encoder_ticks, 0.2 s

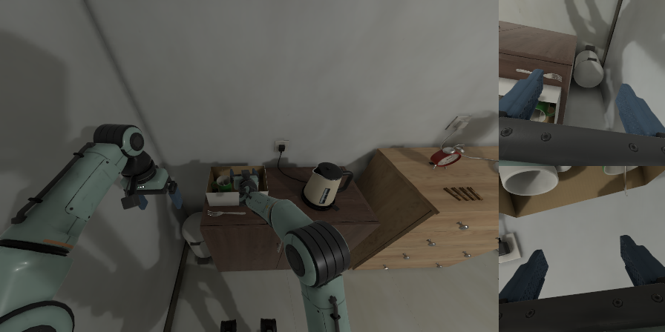R joints -43 37 -26 94 -139 22 144, 587 13 217, 92 13 -37, -11 99 8, 94. L joints -17 3 -4 73 -21 99 7, 327 251 358, 0 0 -100, 0 100 0, 94. Torso joints 289. Camera 38 -2 777, 73 -2 -69, -3 -100 0
1554,2465,1757,3119,470,2300,3691,94,1859,2087,1997,2879,1807,3174,2124,94,289

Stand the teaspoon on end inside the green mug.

done
